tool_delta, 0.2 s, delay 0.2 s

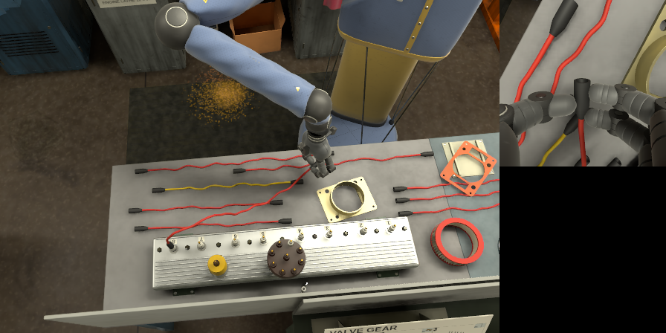R 187 1294 580, 7 99 -14, 59 -15 -80, 10, tips 0 -19 158, 15 15 160, -15 13 160. Base. Camera 1350, -3 91 41, 100 3 0

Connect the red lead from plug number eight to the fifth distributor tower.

R471501463468481469490t500504499i500496499m500498499 B500500500
